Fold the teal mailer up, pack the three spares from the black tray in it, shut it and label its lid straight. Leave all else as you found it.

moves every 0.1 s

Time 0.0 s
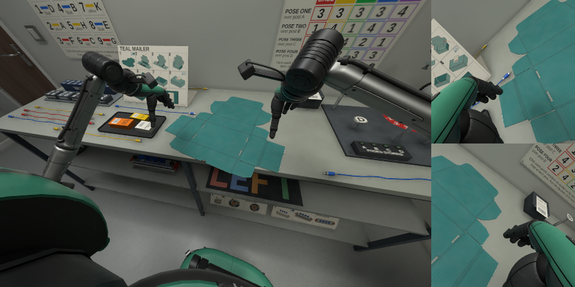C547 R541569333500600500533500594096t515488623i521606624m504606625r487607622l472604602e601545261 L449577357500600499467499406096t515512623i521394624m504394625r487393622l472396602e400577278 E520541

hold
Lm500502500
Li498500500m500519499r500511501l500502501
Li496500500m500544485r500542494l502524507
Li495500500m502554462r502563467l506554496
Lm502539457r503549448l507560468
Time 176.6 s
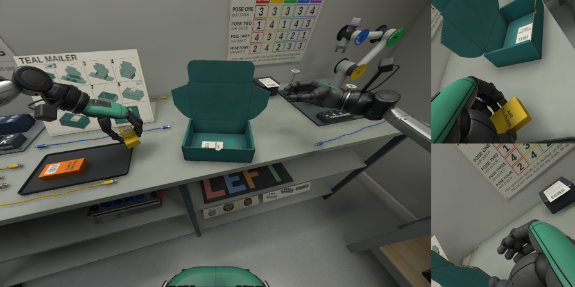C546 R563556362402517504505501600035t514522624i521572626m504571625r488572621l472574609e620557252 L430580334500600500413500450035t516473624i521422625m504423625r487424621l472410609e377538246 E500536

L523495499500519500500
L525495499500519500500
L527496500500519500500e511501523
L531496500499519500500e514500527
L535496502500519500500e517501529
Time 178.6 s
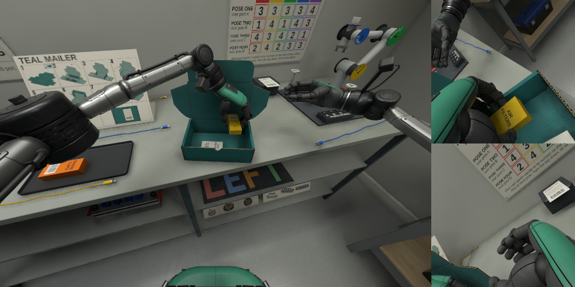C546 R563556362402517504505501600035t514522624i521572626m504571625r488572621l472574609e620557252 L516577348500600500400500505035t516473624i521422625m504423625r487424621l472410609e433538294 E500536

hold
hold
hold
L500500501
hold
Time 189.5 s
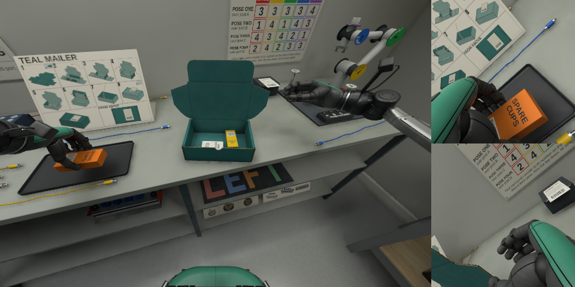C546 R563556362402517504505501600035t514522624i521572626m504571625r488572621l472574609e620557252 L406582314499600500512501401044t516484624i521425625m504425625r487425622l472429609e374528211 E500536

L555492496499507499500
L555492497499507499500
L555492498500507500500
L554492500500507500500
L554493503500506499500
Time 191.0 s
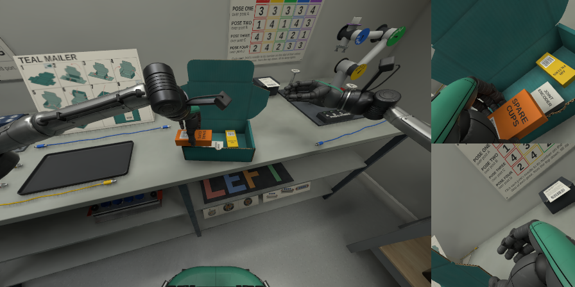C546 R563556362402517504505501600035t514522624i521572626m504571625r488572621l472574609e620557252 L487577333500600499494499400044t516484624i521425625m504425625r487425622l472429609e405543282 E500536

L548500526
L548500526
L545501524
L529500516t499482497m501506499r500503499
hold
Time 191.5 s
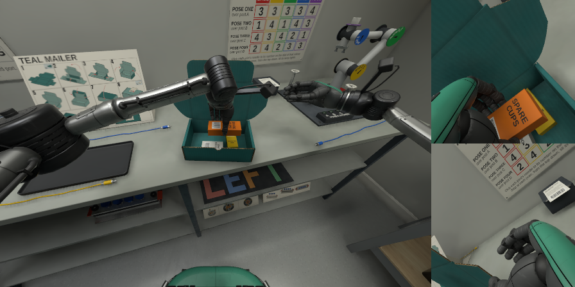C546 R563556362402517504505501600035t514522624i521572626m504571625r488572621l472574609e620557252 L510577345499600499494499400044t516484624i521425625m504425625r487426622l472429609e428543293 E500536

hold
hold
L499499500
hold
L500510500
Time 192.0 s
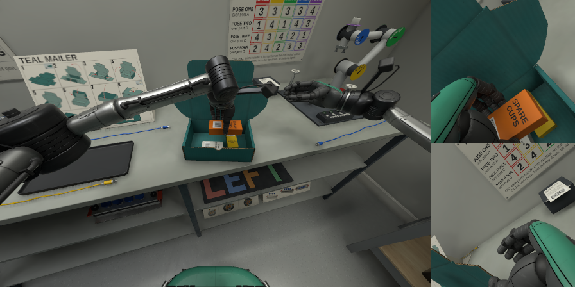C546 R563556362402517504505501600035t514522624i521572626m504571625r488572621l472574609e620557252 L510577345500600500494500400044t515484624i521425625m504425625r487426621l472429609e428543293 E500536

L500529501500499500500e499510498
L500539501e499514498
L500533500
L500520500t500491499i500505499m500503499r500501500
L500508500t501500500i500501500m500501500r500501500
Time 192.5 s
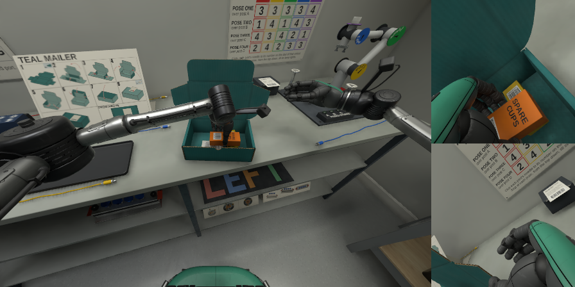C546 R563556362402517504505501600035t514522624i521572626m504571625r488572621l472574609e620557252 L510591345500600500494500400045t515485625i521425625m504425625r487425621l472429609e427549291 E500536

Lt500501500i500499500m500499500r500499500l500499500
Lt500501500i500498500m500498500r500498500l500498500
Lt499501500i500497500m500497500r500497500l500497500
Lt500502500i500497500m500497500r500497500l500496500
Lt499505500i500494500m500493500r500492500l501492500
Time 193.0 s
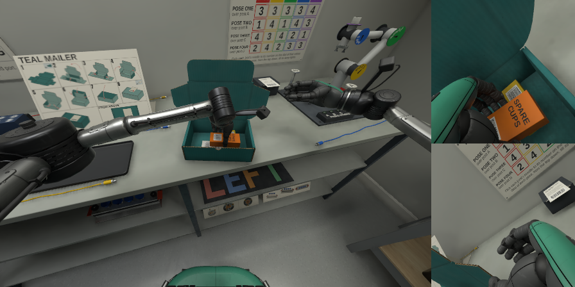C546 R563556362402517504505501600035t514522624i521572626m504571625r488572621l472574609e620557252 L510592346500600500495500400051t516488625i521421625m504422626r487423621l472425609e427549292 E500536

Lt500503500l501490500
hold
Ll500495500
L499488499l499497500
L499467500
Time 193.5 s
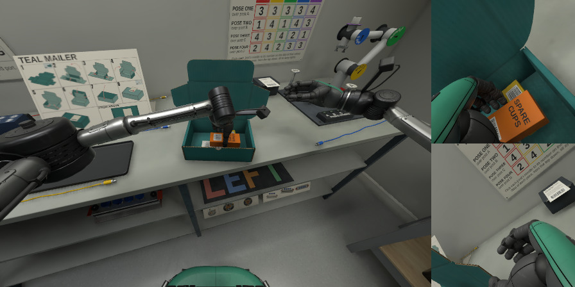C546 R563556362402517504505501600035t514522624i521572626m504571625r488572621l472574609e620557252 L510591345500600500495500400060t516491625i521417625m504416626r487416621l473414609e427548292 E500536

L499449501502500500500t499495500i500505500m500505500r500505500l500504500
L499444501504500500500e501474503
L498445503507500500500t500495500i500505500m500505500r500505500e499473502
L497445505509500499500t500496500i500505500m500505500r500505500l500503500
L496446506510500499500t500496500i500505500m500505500r500505500l500503500
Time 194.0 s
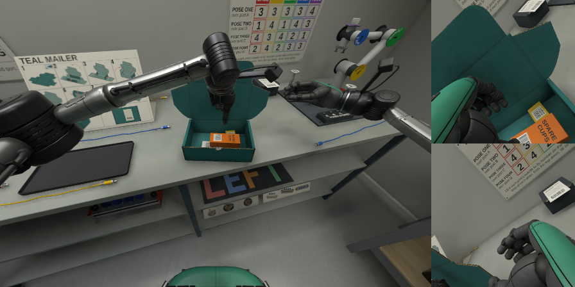C546 R563556362402517504505501600035t514522624i521572626m504571625r488572621l472574609e620557252 L509564347501600509495509401048t515485625i521423625m504422626r487422621l473418610e427537293 E500536

L496445506510500500500t500496500i500505500m500505500r500505500l500503500
L498446507510500500500t500496500i500505500m500505500r500505500l500503500
L501446510509500499500t500495500i500505500m500506500r500505500l500503500e506474500
L507449515507500500500t500495500i500505500m500506500r500505500l500503500
L513452521504500500500t500495500i500505500m500506500r500505500l500503500
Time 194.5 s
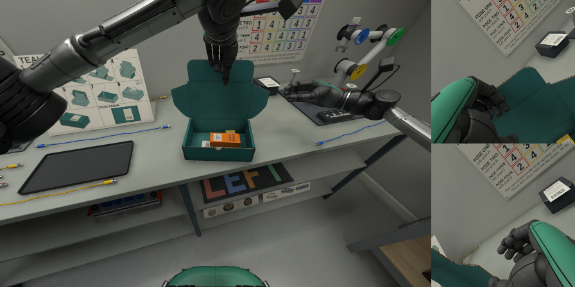C546 R563556362402517504505501600035t514522624i521572626m504571625r488572621l472574609e620557252 L509535353501597525495525403032t515479625i521431625m504431626r487430621l473424610e430524293 E500536

L514465519t500495500i500505500m500506500r500505500l500504500
L508483510t500494500i500505500m500506500r500505500l500504500
Lt500494500i500505500m500506500r500505500l500504500
Lt500494500i500505500m500506500r500505500l500504500
Lt500495500i500505500m500506500r500505500l500505500
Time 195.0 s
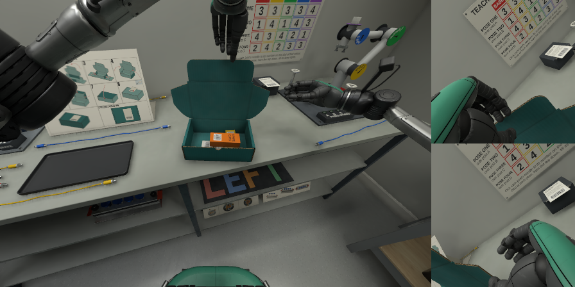C546 R563556362402517504505501600035t514522624i521572626m504571625r488572621l472574609e620557252 L512526358501597526495526404015t515470625i521439626m504441626r487438622l473430610e437519293 E500536

Lt500494500i500505500m500506500r500505500l500505500
Lt500494500i500506500m500506500r500505500l500506500
Lt500494500i500506500m500505500r500505500l500506500
R497499500 Lt500494500i500506500r500505500l500506500
R482499504 Lt500494499m500501499r500504500l500506500
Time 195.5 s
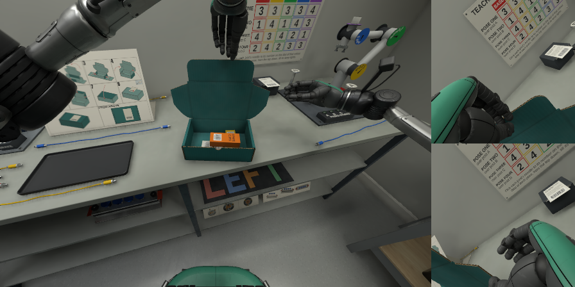C546 R563556362402517504505501600035t514522624i521572626m504571625r488572621l472574609e620557252 L512526358501597526495526404000t515461625i521447626m504449626r487446622l472439610e436520293 E500536

R465499507 Li500504499m500501499r500503500l500508500
R455499507e492500514 Lt500492497i499505498m500502499
R455499505 L499499500i499505498
R455499502 Lt500496499i500503499m500501500
R456500501t501503500i500496500m500497500r500498500l500497500
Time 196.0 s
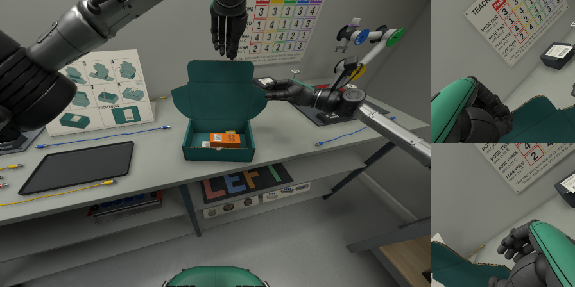C546 R542556365402517504504501600035t514522624i521572626m504571625r488572621l472574609e616558259 L512527358501597526495526404000t515458624i521448626m504450625r487449622l472447610e436520293 E500536

R461499502t501509500i500491500m500491500r500492500l500491500
R468499501t501503500i500498500m500499500r500494500l500493500 Lt501497499
R482499500t501509498i500495499m500498499r500493500l500494500
R493499500t500503500i500495500m500495500r500498500
R500500500m500495500r500497500l500497500
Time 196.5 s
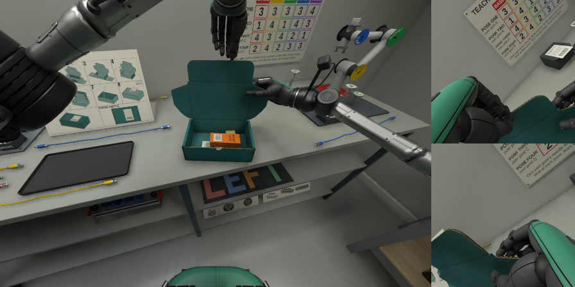C546 R529556365402517504504501600018t516532623i521563625m504565625r487563621l472565609e613558263 L512526358501597526495526404000t515459624i522449626m504450625r487449622l472447610e436520293 E500536

Rt499501501i500495500m500495500r500496500l500496500
Rt499503500i500494500m500495500r500496500l500495500
Rt500504500i500494500m500495500r500495500l500495500
Rt500505500i500494500m500495500r500495500l500495500
Rt500504500i500494500m500495500r500495500l500495500
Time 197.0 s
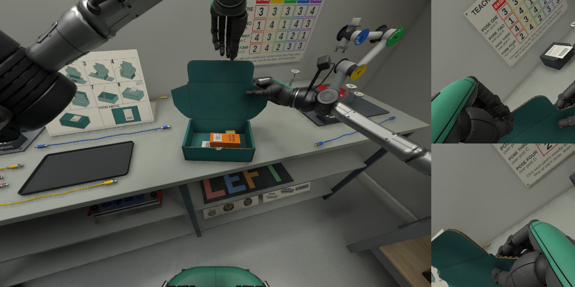C546 R529556365402517504504501600006t515535624i521555626m504557625r487557621l472558609e613558263 L512526358501597526495526404000t515459624i522449626m504450625r487449622l472447610e436520293 E500536

Rt500504500m500495500r500495500l500495500
R500500499t500505500m500495500r500496500
R500500495504500499500t501507498i500494498m501499499r500493500l500494500
R499500491508500499500t501515494i499490496m501498498
R499500493507500500500t502521491i499487495m501496497r501496498
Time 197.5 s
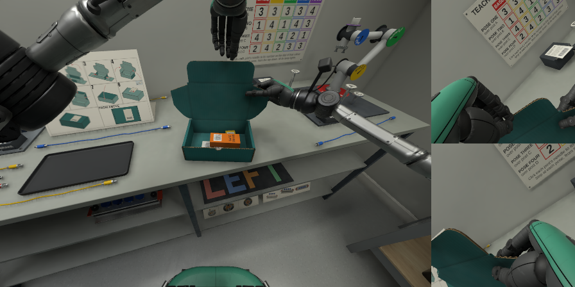C546 R529556364402518505505495600000t515537625i521551626m504552625r487551623l472550610e614559262 L512527358501597526495526404000t515459624i522449626m504450625r487449622l472447610e436520293 E500536

Rt502521491i499488495r501495498l501498499
R500500499t502522491i499487494m500496498
Ri498486494r501497498
Rr501496498l501500500
Rm500497499
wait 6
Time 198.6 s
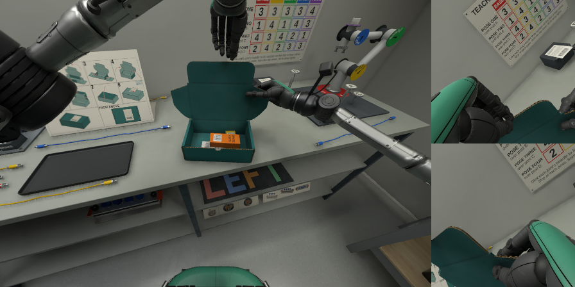C546 R529556363402517506505492600000t516538624i521551626m504551625r487550622l473550609e613560261 L512526358501597526495526404000t515459624i522449626m504450625r487449622l472447610e436520293 E500536

L502499523
Rt501521491l499500500 L503502542500499500500
L503517530
Rl500499500 L501530502503499500500e491514502
L498527477508500499500e473516500
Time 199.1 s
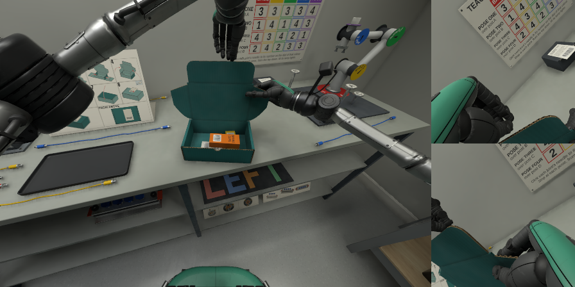C546 R529556363402517506505493600000t516538624i521551626m504551624r487550622l472550609e613560261 L513533368501596527496527404000t515459624i522449626m504450625r487449622l472447610e440522294 E500536

L497518463513500499500e469514498
Ri499488495m500498499 L498521461516500500500e472516497
Ri499491496l501498499 L499530468518500500500e477520497
L499535480518500499500e482520497
L499535488519500499500e487520497
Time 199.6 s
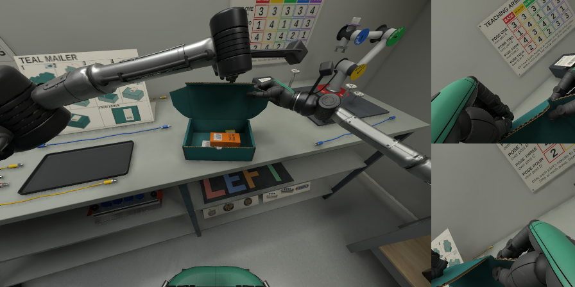C546 R529556363402517506504492600000t515537624i520549625m504551624r487550622l472550609e613560261 L513542353503584554497554416000t515456623i522447626m504450626r487449622l472447610e427530293 E500536

Rt502523491 L500534496519500500500t500495497i499507497m500502498e492520498
R501500501499500500500r501495497 L500532502519500500500t501489495i499511496m500504498e497520499
Rl502498499 L500530508519500499500t501489495m500505498e500519500
L500524511517500499500i498511496
Ri500489496 L500506504504500500500t502488495
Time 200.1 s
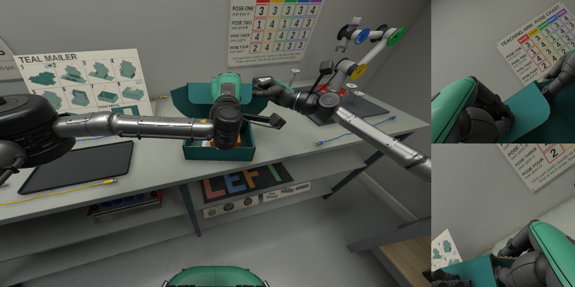C546 R529555363402517506504492600000t515539624i520551626m504552625r487551622l472550609e613560261 L513555354504561579498579439000t515455622i523448626m504451625r487449622l472447610e425539292 E500536

Rt502520492i500487495l501498499 L499487495489499501500m501503498
L499472493482499501500t502487495i498511495
Rt501515494i499490496r501496498l500499500 L499468497480500502500e504477501
R499500500498500500500t500506498i499497499m500499500r500499500l500501500 L500469504480500502500e506477501
R499500502496500500500t500500499i499501500m500501500r500501500 L501469510480500501500i499511496m500504498e511478502
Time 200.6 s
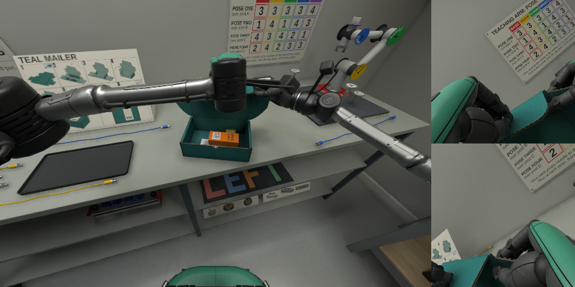C546 R529556363402517505504493600000t515538624i521551626m504552625r487550622l472549609e613560261 L512544352502580560496560420000t514454623i521448626m504450625r487449622l472447610e426531293 E500536

R499500504496500500500t500500499i500502500m500502500r500502500l500502500 L501466516480500500500t501496498i500507498m500502499e515478502
R503500504496500500500t500499500i500503500m500503500r500502500l500503500 L497465520481500500500t501501500i500504499m499500500
R520499501t500499500i500503500m500503500r500503500l500503500 L479474516484502497500t500506501i500499500m499495501r500495500l500496500
R537500498499500498500t500495500i500507500m500506500r500507500l500506500e511495488 L458489511488503493500t500513501i501490501m500487501r500489500l500490500
R534499498499500492500t500489500i500512500m500511501r500513500l501511500 L444496509490503490500t500518501i501484500m499483500r500487500l500485500
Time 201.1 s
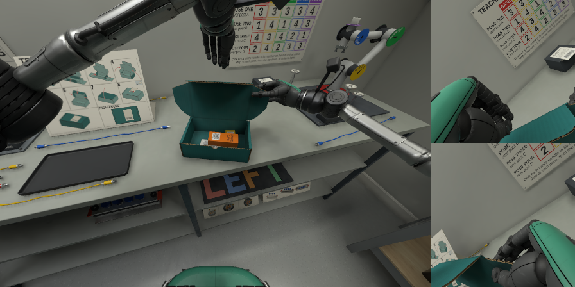C546 R536556364402518505504499600007t515534624i521556626m504556625r487555622l473554609e615558260 L504532359507595532496532405001t514461624i522445626m503445626r487444622l472442610e425525292 E500536

R520498499499500486500t500488500i500514500m500512501r501510500l499513501 L442497508490502489500i500486500m500487500r501492500l500491500
R508498500499500482500t500493500i500508499r500509500l500508501 L443497508490502489500i499492499r500492500l500493500e460509482
R504500499499500482500t500499500r500505500l500508500 L445501509490503490500l500496500
R501499499499500482500 L449507509490503488500
R500500500499500482500 L453516510490502485500
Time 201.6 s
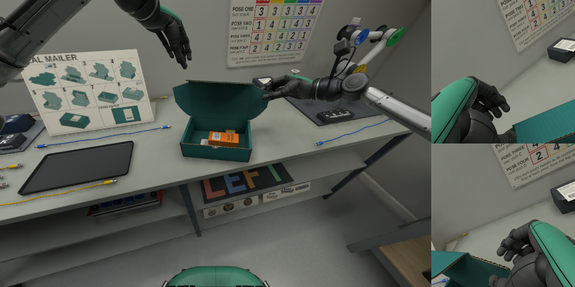C546 R543557364411545504504499600028t515525624i521568625m504568626r487568622l473569609e618548260 L477533363527595514496516401028t515475624i521431626m503432626r487432622l472430610e406532283 E500536

R499499501499500482500 L460523510492501483500
R498500500499500482500l500501500 L465529509493501483500
R497499500500500482500 L469532508493502483500
R497499500500500482500 L472529508493502484500
R498500500499501482500 L482519505496500490500
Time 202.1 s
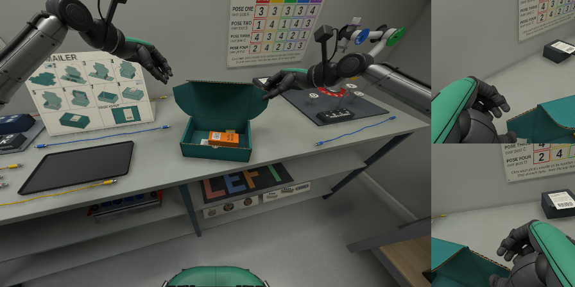C546 R542558364430571504504499600028t515525624i521568625m504568626r487569622l473571609e616542265 L460546367554584500495503400029t514475624i521431626m503432626r487431622l472430610e396544275 E500536

R498500500499501483500
R499499500500500489500 L501500500500500499500
R500500499500500495500
hold
hold
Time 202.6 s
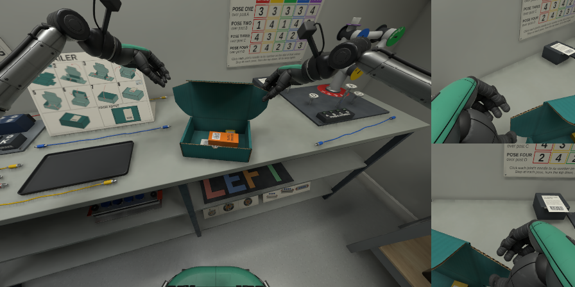C546 R542559364443582504505499600028t515525624i521568625m504568626r487569622l473571609e614539267 L458548368558582499496502400029t514475624i521431626m503432626r487431622l472430610e395545274 E500536

R501499498499503501500 L505507502499501500500
R502498496498506501500 L511514504499503500500e505501505
R502499496e503495497 L515519505498503501500
R501499499499502500500 L514517506499503501500
R500499500 L514518506499503500500
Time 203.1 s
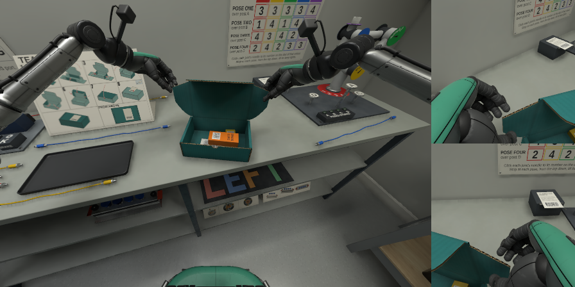C546 R543558363443582505510501599028t515525624i521568625m504568626r487569622l473571609e615537266 L464555369557582495492500400029t514475624i521431626m503432626r487431622l472430610e398546276 E500536

L513517505499503500500
L509511503
L503503501
hold
Rt500502500i500499500m500496499r500497500l500497500 Lt501497500i500504499m501504499r500503500l500503500
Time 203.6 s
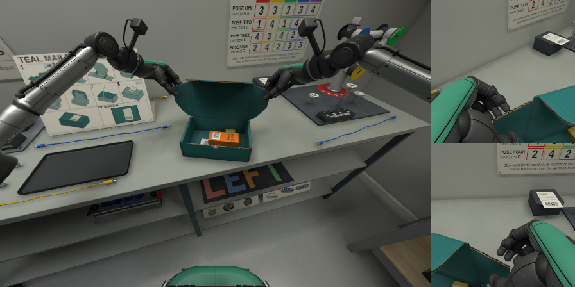C546 R543558363443582505511501599028t515525624i521568625m504568626r487569622l473571609e615537266 L467559371557582493489499401029t514475624i521431626m503432626r487431622l472430610e401548278 E500536

Rt500504500i500497500m500494499r500495500l500495500 Lt501495500i500506499m501506499r500505500l500505500
Rt500504500m500495500r500495500l500495500 Li500505500m500506500r500505500l500506500
Rt500504500i500497500m500496500r500495500l500495500 Lt500496500i500504500m500505500r500505500l500506500
Rt500504500i500497500m500496500r500495500l500495500 Lt500497500i500504500m500505500r500505500l500507499
Ri500497500m500495500r500495500l500495500 Lt500497500i500504500m500505500r500505500l500507500
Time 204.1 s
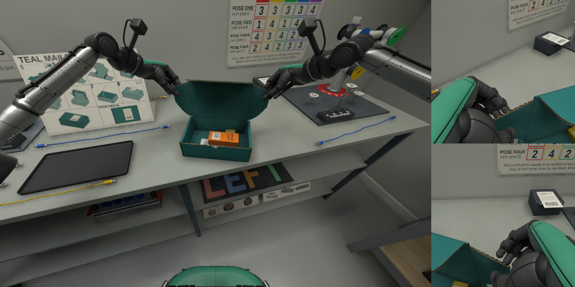C546 R543558363443582505510501599017t516531624i521564625m504561625r487561622l473563609e615537266 L467559371557582493489499401015t515469624i521439625m504440625r487439622l472438609e401548278 E500536

Rt499504500i500497500m500496500r500494500l500495500 Lt500497500i500504500m500505500r500505500l501506500
Rt499504500i500497500m500495500r500494500l500495500 Lt500496500i500504500m500505500r500505500l501505500
Rt500504500i500497500m500495500r500494500l500495500 Lt500496500i500504500m500505500r500505500l500504500
Rt500504500i500496500m500495500r500495500l500495500 Lt500496500i500504500m500505500r500505500
Rt500505500i500496500m500496500l500496500 Lt500496500i500505500m500500499
